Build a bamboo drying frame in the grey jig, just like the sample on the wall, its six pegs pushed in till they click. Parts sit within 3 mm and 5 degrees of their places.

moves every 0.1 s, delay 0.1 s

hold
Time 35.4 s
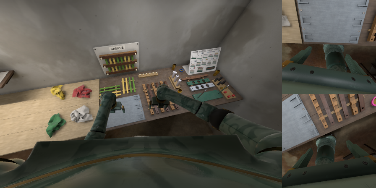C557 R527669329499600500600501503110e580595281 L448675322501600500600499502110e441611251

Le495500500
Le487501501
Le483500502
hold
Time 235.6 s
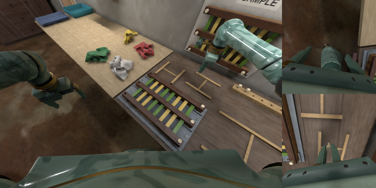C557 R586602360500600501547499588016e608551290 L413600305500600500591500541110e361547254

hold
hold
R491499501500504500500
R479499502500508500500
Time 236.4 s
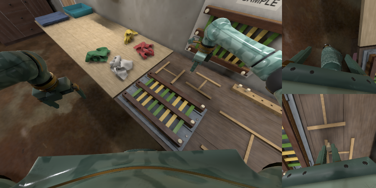C557 R571602362500600501565499576016e602550296 L413600305500600500591500541110e361547254

R434499507500527501500
R434499507501527501500
R434499507501527500500
R436499507500527500500
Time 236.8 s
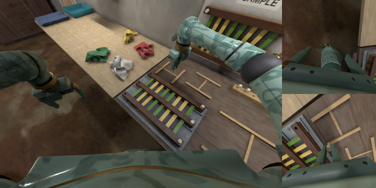C557 R543602365500600500590500544016e585549305 L413600305500600500591500541110e361547254

R442499506500524500500
R451500505501520500500
R465505504501515500500
R478509503501509501500
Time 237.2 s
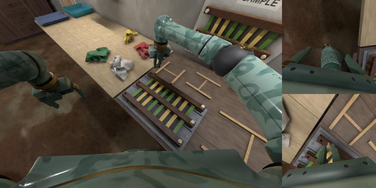C557 R518602368501600500599499510016e563546311 L413600305500600500591500541110e361547254

R491509501500504501500
R498506500
hold
hold
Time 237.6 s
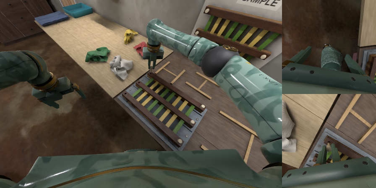C557 R512605369501600500600499501016e556547311 L413600305500600500591500541110e361547254

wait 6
R501499499
hold
hold
hold
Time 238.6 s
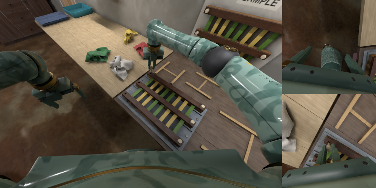C557 R512605369501600500600499502016e556547311 L413600305500600500591500541110e361547254

R500504499
R500507498501501499500
R500508498
R501507499
R501507500
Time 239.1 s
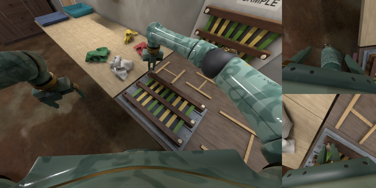C557 R512608368501600501600499501016e556549311 L413600305500600500591500541110e361547254

R500506500
hold
hold
hold
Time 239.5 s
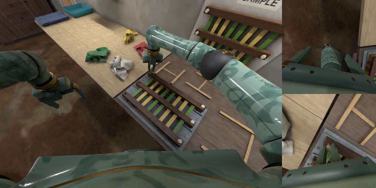C557 R512610368501600501600499501016e556550311 L413600305500600500591500541110e361547254

R501503500
R501506500
R500507500
R501507499
